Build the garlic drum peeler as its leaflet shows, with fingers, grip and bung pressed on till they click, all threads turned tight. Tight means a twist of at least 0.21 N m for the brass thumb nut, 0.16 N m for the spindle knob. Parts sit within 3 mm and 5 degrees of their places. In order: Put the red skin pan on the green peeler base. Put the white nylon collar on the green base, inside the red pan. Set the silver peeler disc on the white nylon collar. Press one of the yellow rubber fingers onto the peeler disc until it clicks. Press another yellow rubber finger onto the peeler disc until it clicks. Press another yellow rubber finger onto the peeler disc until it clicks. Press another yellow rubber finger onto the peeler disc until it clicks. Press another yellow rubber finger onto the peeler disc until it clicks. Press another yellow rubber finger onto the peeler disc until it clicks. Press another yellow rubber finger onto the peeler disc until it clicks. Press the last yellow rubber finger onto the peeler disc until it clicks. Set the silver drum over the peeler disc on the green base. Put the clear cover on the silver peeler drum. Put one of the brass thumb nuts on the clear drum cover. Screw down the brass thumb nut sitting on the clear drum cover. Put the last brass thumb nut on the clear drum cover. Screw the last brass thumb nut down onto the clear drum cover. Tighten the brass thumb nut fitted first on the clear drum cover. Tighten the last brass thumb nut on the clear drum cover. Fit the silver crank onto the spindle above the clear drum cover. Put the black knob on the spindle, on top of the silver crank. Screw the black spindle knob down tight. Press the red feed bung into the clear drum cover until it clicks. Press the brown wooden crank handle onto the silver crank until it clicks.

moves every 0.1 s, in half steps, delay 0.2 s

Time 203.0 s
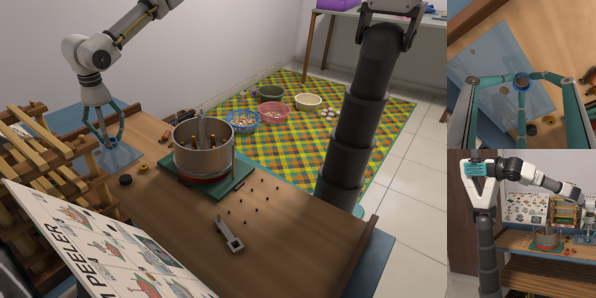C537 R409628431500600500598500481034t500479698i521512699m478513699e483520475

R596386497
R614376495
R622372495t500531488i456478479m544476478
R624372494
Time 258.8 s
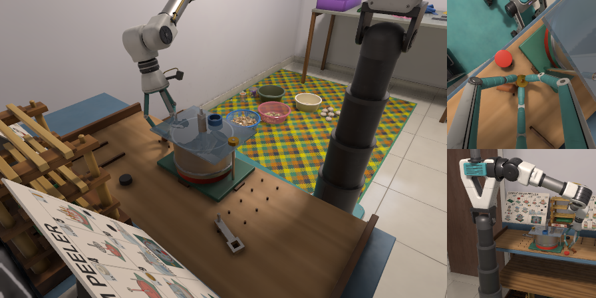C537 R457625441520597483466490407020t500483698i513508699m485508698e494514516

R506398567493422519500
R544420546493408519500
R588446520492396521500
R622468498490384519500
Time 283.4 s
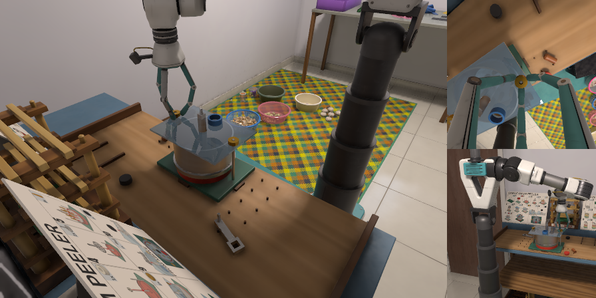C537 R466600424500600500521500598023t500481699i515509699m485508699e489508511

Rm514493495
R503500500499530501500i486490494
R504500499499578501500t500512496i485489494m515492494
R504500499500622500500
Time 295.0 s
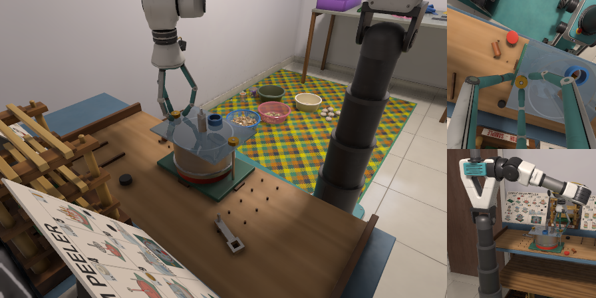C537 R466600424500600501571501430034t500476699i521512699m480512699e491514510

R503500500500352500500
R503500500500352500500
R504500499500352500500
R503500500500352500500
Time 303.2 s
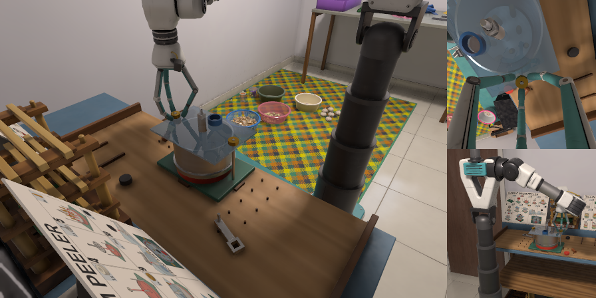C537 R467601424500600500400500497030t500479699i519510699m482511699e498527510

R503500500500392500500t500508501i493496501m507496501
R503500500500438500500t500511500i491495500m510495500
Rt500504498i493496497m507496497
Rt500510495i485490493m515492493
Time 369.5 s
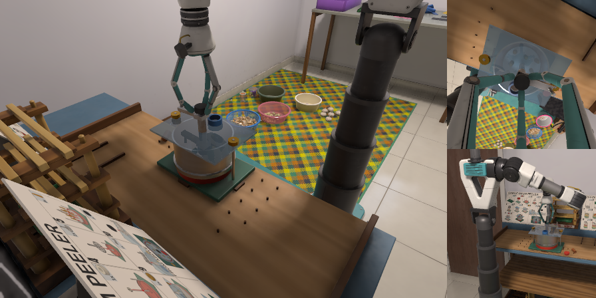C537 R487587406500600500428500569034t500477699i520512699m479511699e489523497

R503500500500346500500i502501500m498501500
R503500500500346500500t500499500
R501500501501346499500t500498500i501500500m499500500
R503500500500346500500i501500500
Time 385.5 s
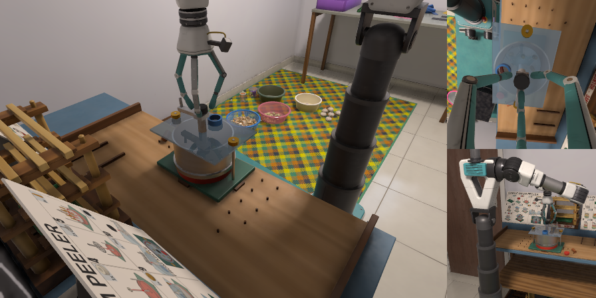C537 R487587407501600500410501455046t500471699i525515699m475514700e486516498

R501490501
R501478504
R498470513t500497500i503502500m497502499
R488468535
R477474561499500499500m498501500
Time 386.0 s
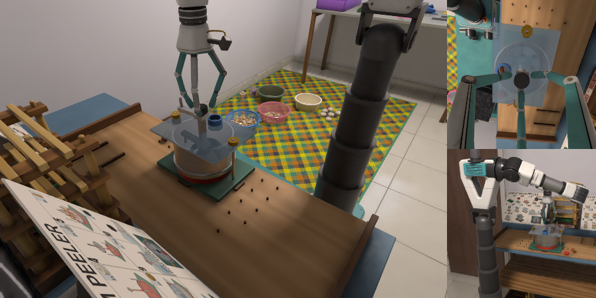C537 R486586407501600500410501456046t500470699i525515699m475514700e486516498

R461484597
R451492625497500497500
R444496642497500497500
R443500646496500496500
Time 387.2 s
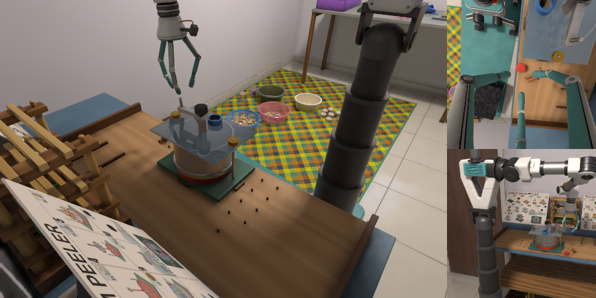C537 R468594450505600496410503456052t500467699i528516699m472516700e494477527

R506612500
R506580500
R506544500
R503520500
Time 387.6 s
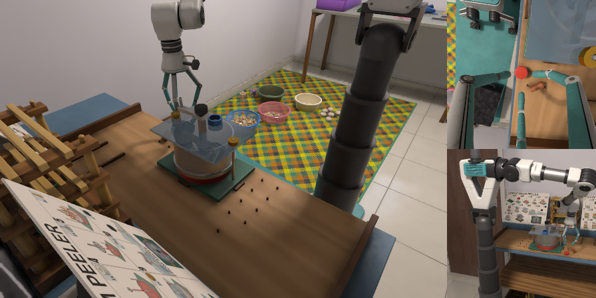C537 R468617451506600496410503456052t500467699i528516699m472516700e493493524

R503506500
hold
hold
hold
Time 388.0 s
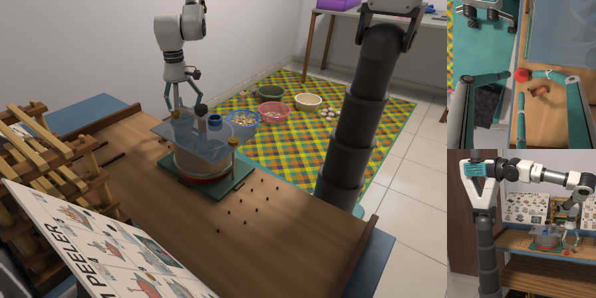C537 R468623451505600495410503456052t500467699i528516699m472516700e493497523

R503508500
R503518500
R504534499
R504546499
R504550499500498500500
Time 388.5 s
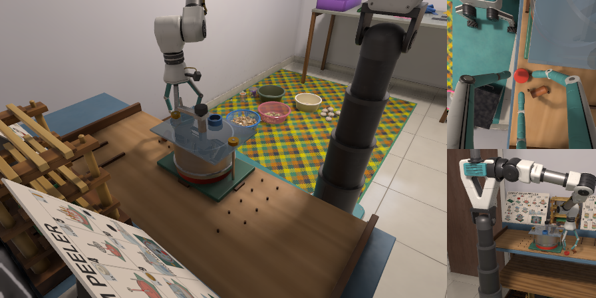C537 R468624451505600495410503456052t500467699i528516699m472516700e493498522

R504546499
R504534499
R504524499t500502500i498499500m503499500
Rt500508500i493496500m507496500
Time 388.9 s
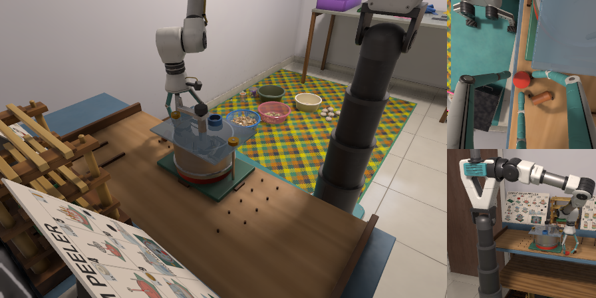C537 R468632450506600495411503455052t500467699i528516699m472516700e493503521

Rt500512500i490494500m511494500
Rt500511500i490494500m509495500
R503502500t500504499i494497499m507496498
Rt500512495i484491494m517490493
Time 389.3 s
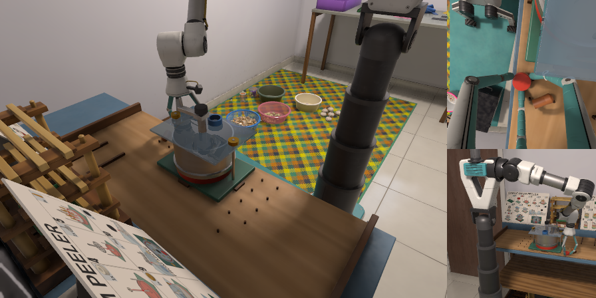C537 R468634450505600495411503455036t500476700i522513700m479512700e493506520

Rt500520492i474485489m527484488
Rt500520493i474485489
hold
Rm526484489
hold
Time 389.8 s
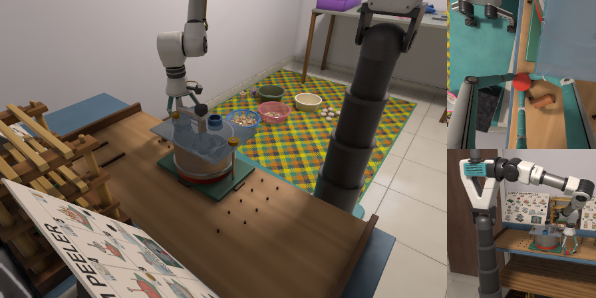C537 R468634450505600495411503455034t500477698i520512699m480512699e494506520

hold
R503496500
R503488500
R501472501
R499454501
R494426505
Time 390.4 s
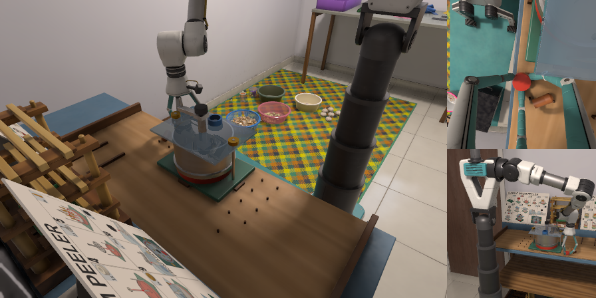C537 R468633450505600495411503455033t500477698i520512699m480512699e493505520

R488402508501500501500
R481374512
R478356514
R484346515504500502500
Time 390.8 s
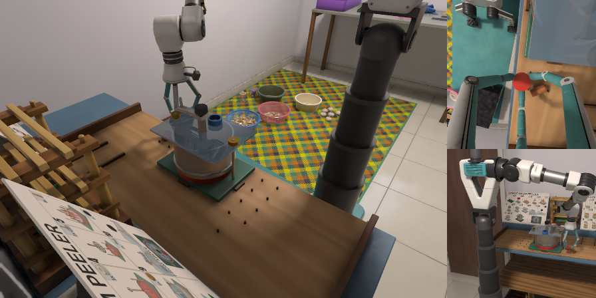C537 R467621451505600495411502455033t500477698i520512699m480512699e493497523

R497344511504498502500
R520348501505496503500e525398528
R542356489504494504500m526483489
R564380467504492504500
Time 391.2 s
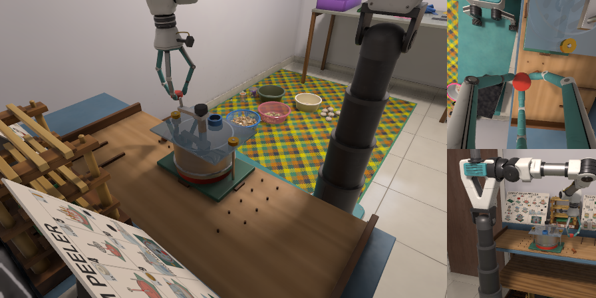C537 R464596453503600497411501455033t500477698i520512699m480512699e494479527

R581410443503490503500
R590446411504488502500
R595472388503486500500
R597490372503486500500
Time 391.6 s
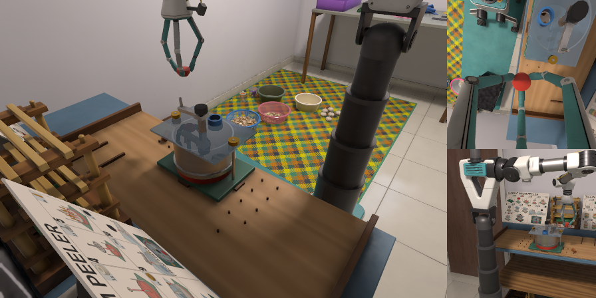C537 R473576448500600499413500451033t500477698i520512699m480512699e497468530

R598498369500488500500
R587516381500490500500
R571538399500490500500
R545572433e493596436
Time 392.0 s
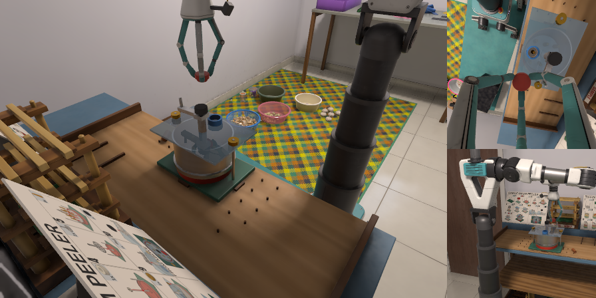C537 R489574428500600500417500444033t500477698i520512699m480512699e490491521

R521594460
R506594486
R500576497
R499546501
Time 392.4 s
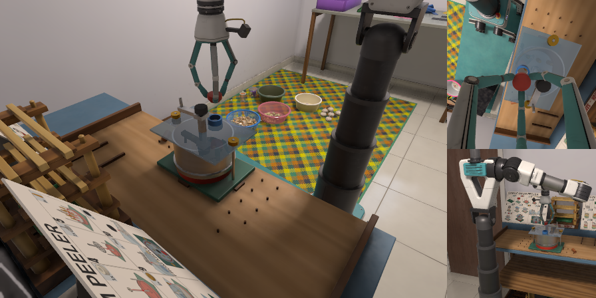C537 R495585416501600501419501442033t500477698i520512699m480512699e488511507

hold
hold
hold
hold
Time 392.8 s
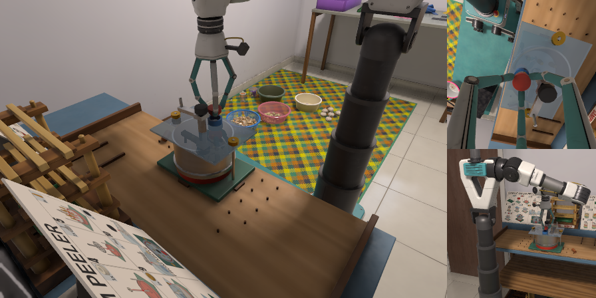C537 R495593416501600500419501441033t500477698i520512699m480512699e489515507

R503504500497500500500
R503508500
R503514500496500498500
R504520502495500497500
R504520502
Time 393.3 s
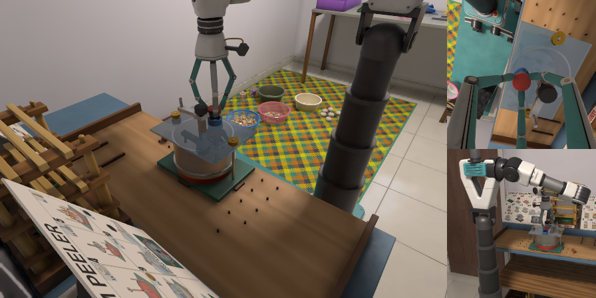C537 R495594416501600499419500441033t500477698i520512699m480512699e490515508

R503516500t500518494m526483488
hold
hold
hold
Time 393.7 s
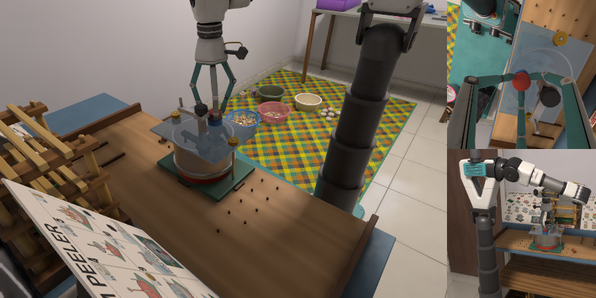C537 R495596416502600497419500441033t500477698i520512699m480511699e490514509

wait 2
R503506500t500523493i471483487m531481486
R503510503t500526491i467481484m535479483
R503516503t500527491i466480484
R503516503m536479483
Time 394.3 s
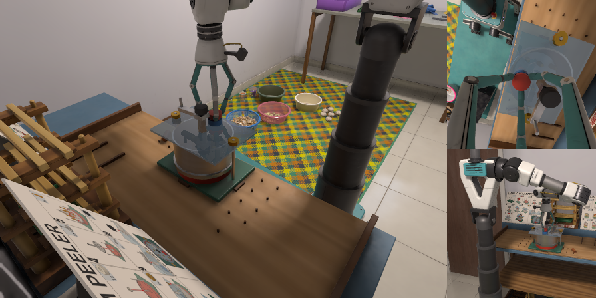C537 R495597416502600497419500441033t500477698i520511698m480511699e490515509

R504518504m536478483
R504522504501500499500
R503526506
R504530507t500528490m536480483
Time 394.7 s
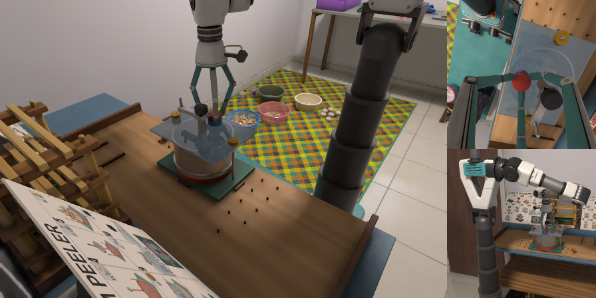C537 R495598416502600496419499441033t500477698i520511698m480511699e491515509

R504532507
R504534507
hold
hold
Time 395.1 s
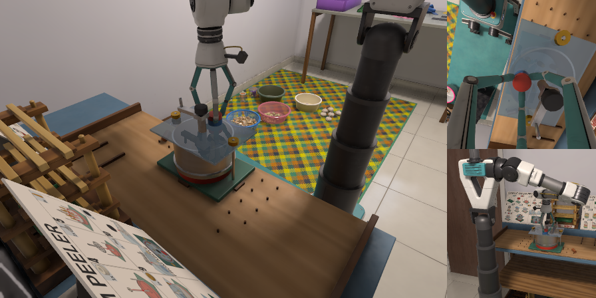C537 R495599416502600496419499441033t500478697i520512698m481512698e491515509

hold
R501518504
R503506503t500520494i474484490m527484490
R503500500t500507499i491494498m509494498
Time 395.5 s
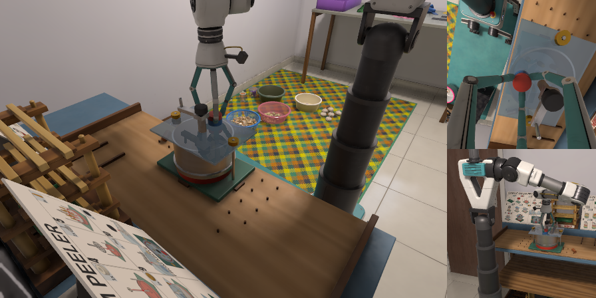C537 R495599417502600496419499441033t500478697i520512697m481512697e491515510

R503496500t500499500i500500501m499500500
R503496500t500499500i500501500
Rt500499500i501500500m499500500
Rt500498500i501500500m499501500
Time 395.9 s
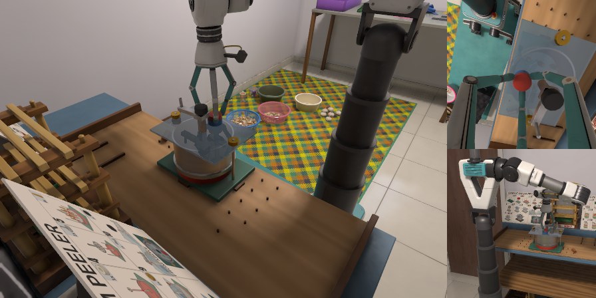C537 R495598417503600497419501442037t500476697i522513699m479514698e491515509

Rt500495500i503502500m495502500
R504498499t500493501i504503500m494503500
Ri504502501m495502501
Rt500497502m497501501
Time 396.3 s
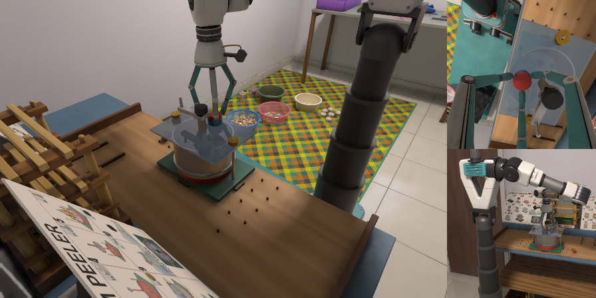C537 R495598417503600497419501441044t500472698i525515699m476515698e491515509

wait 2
Rt500499500m499500500
R503496500
R503486500
R500468503
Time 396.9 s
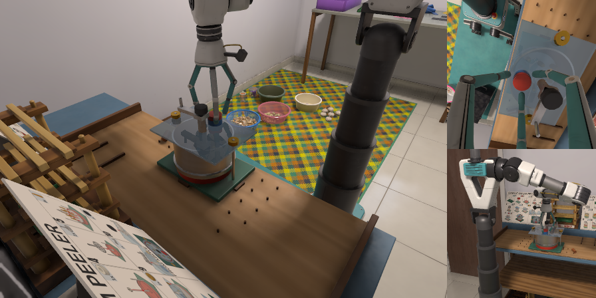C537 R495598417503600497419501441053t500467700i529516699m472517699e491515509

R498448507
R490440525t500505500i496498500m504498500
R475444550500498500500
R455466581503496500500t500505500i496498500m504498500
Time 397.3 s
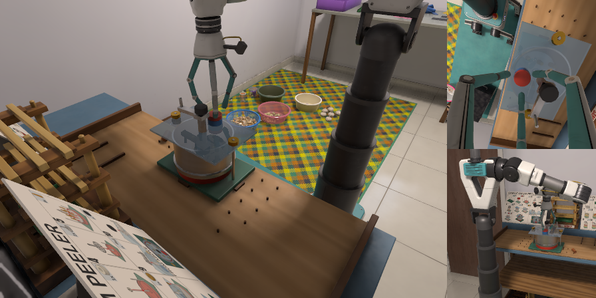C537 R495592417502600497419500441053t500467700i528516699m471517699e490513510

R435490607t500505500i496498500m504498500
R417516620504494499500m504498500
R404532624504494499500t500507498i491495498m508495498
R399542623504494499500t500501500i499499500m501499500
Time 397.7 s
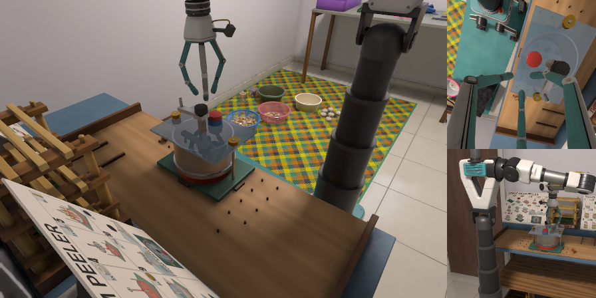C537 R487587430503600498420501440039t500475700i523513699m477514699e490497519

R394548622506494500500
R392550622504492502500t500497501
R393550620504492502500
R400554604508488500500
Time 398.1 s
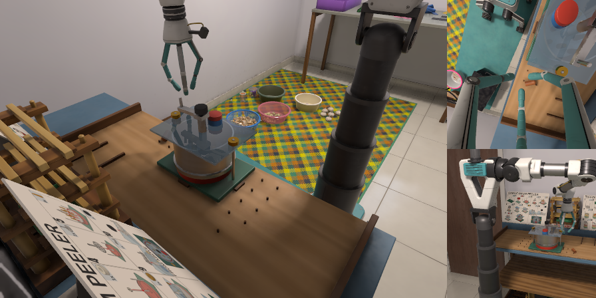C537 R470593451504600501422503437034t500476699i520512699m479512699e494480526

R413558570519480497500
R437570519529468490500
R462580464539458481500e462682410
R484586420547450474500e451692356
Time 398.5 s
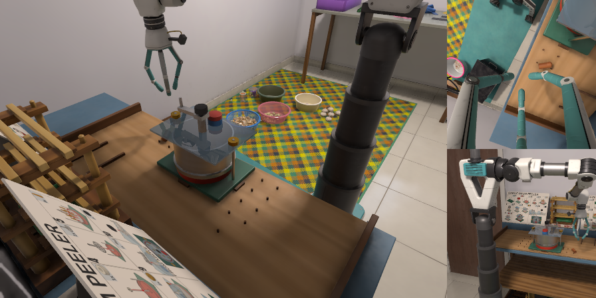C537 R453602467504600507428508431036t500475700i521512699m479512699e494479527

R496586388554444467500e447680297
R501582370557440465500e453650257
R502564385548450470500e472606275
R503544414535462476500
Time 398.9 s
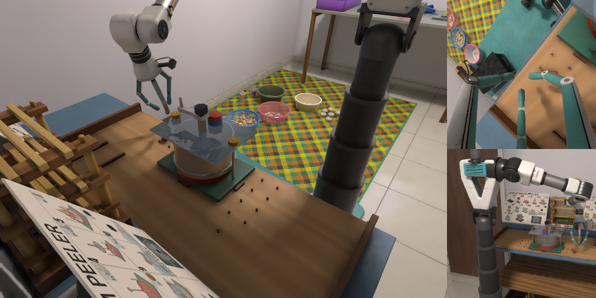C537 R450617458515593533452536420036t500475700i521512699m479512699e488508509

R503522452521478487500
hold
hold
hold
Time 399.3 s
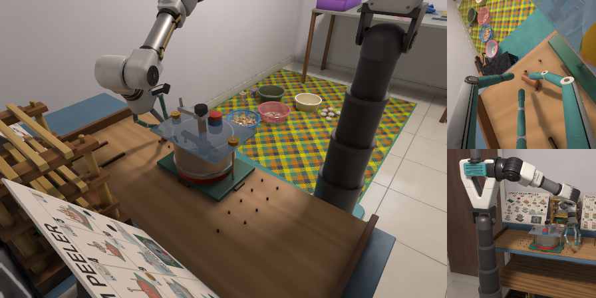C537 R451623446518582554475557422036t500475700i521512699m479512699e484523477

hold
R503500497
hold
hold
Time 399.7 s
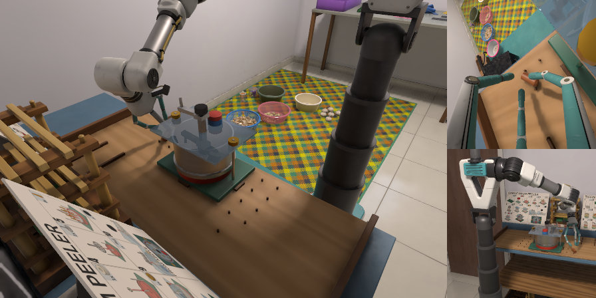C537 R450623446518582554475557422036t500475700i521512699m479512699e484524475

R504500499
R504500499
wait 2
R504506502
R504514504
R507530510
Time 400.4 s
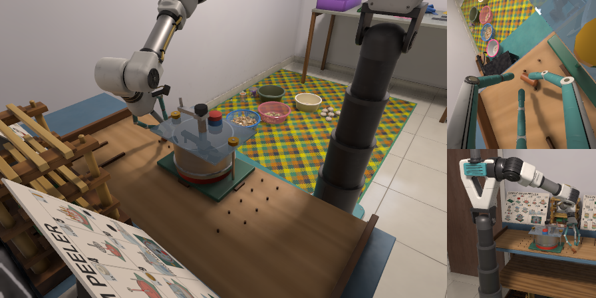C537 R450623446518582554475557422036t500475700i521512699m479512699e485524475

R509542513
R508548515
R508544515
R507534510
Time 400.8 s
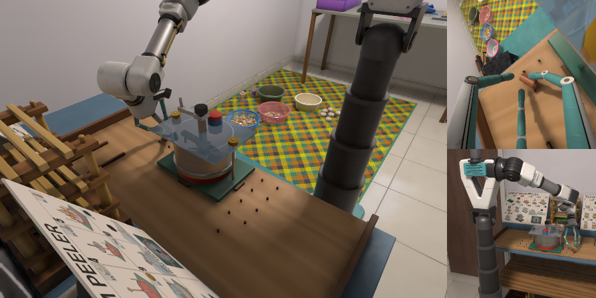C537 R451627447518582554475557422036t500475700i521512699m479512699e485526474

R505524506t500503500i498499500m502499500
R503514503t500508500i493496500m506496500
Rt500501500i499499500m501499500
Rt500505498i493496498m507496498
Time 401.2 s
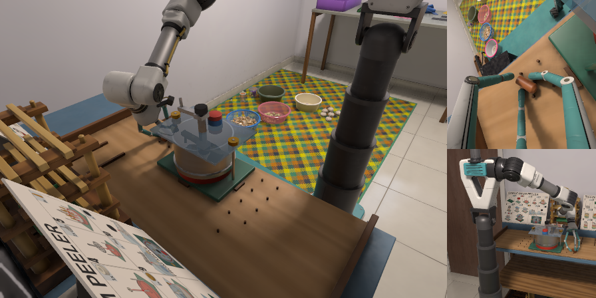C537 R452633449518582554475557422035t500476700i521512699m479512699e487528473

Rt500511497i487493496m513493496
Rt500515496i483490494m517490494
hold
R503502500i485494494m516491494
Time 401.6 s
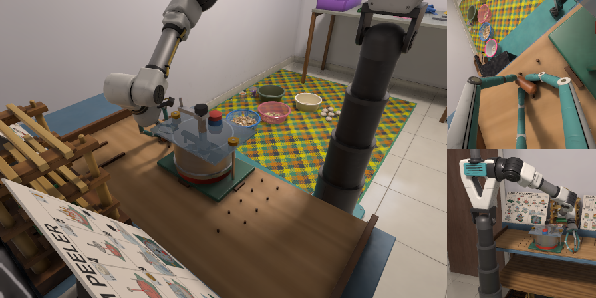C537 R452634449518582554475557422021t500483698i514507698m485508698e487529473

Ri485496495
hold
hold
R504496499
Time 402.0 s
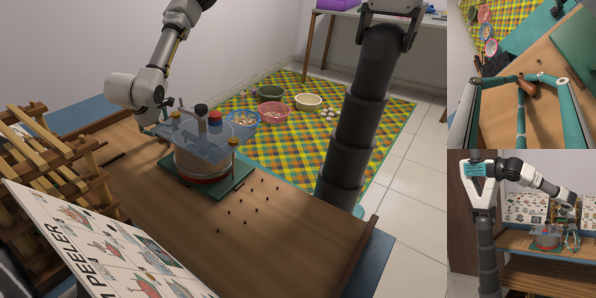C537 R452634449518582554475557422018t500484698i513506698m485508698e487529473

R503488500
R504472502
R505452506495498497500t500506498i484497495m518492494
R509422519485492492500t500502499i482496494m519494493
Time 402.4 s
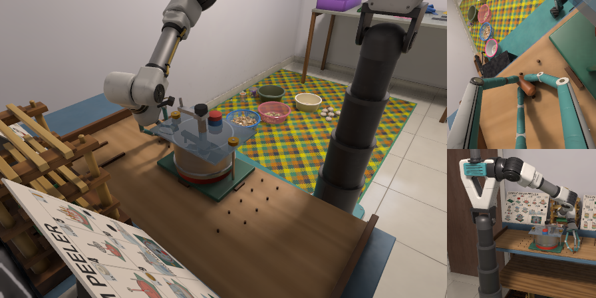C537 R452633449518582554475557422014t500489697i513506698m485506698e487528474

R514394533473484484500i482496494m520495493
R522370548462476478500m520496494
R526354550452470473500i482497494m519497494
R531348531443466473500m519497494
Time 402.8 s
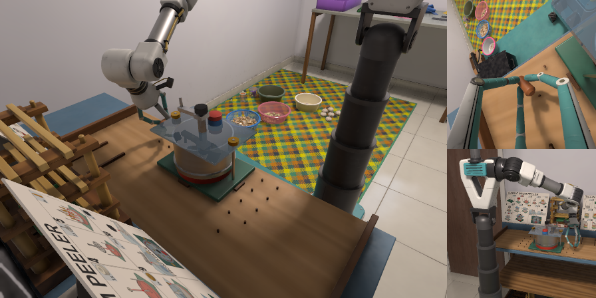C537 R453621451519586547482550416014t500490696i513506698m485506698e485521485

R535350503435460472500t500502500
R539358465429456475500m519497494
R542370433423452477500t500501500i482498494
R540388407419448481500m520498494
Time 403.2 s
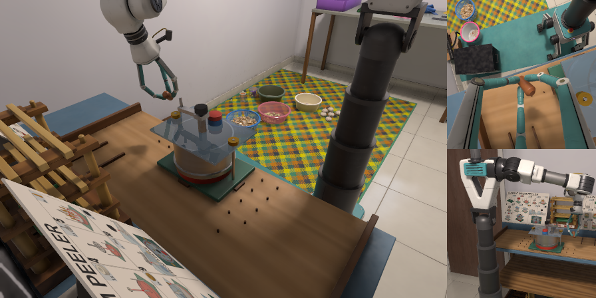C537 R458597454524594523506522403014t500490697i513506698m485506698e486501509

R540408394414446486500
R537442386411448491500i482498494
R534474386414452497500t499500500i482499494
R526500404428462500500m520498493
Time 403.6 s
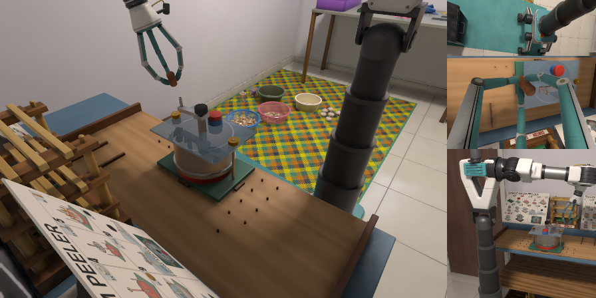C537 R465579438532594488535477409015t500490697i513507698m485507699e490487520

R517510429446474503500t500499500i481499494
R509510457467484503500
Ri482498494
Rt500506498i486492494m515492494
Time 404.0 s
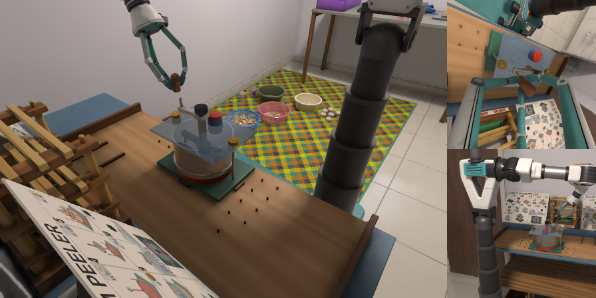C537 R469577421538584461552446434015t500489697i513507698m486508698e490486521

hold
Ri485493495
Ri485496495m516495495
hold
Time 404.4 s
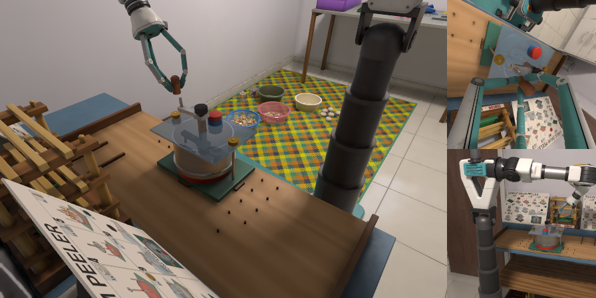C537 R469578419539582458554443438014t500490696i514505698m485506698e490487521

Ri484496495
R504502502
hold
Rm517496495
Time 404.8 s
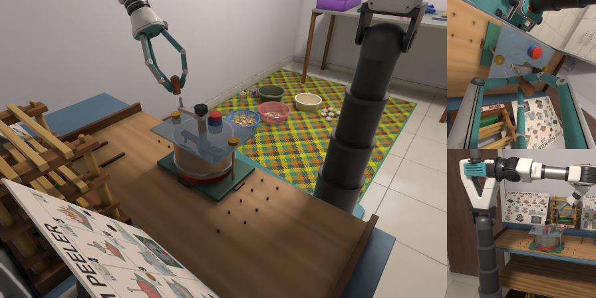C537 R469578419539582458553443437014t500490696i513506698m485506698e490487521

Rt500504499
hold
Ri483496494m517495494
hold
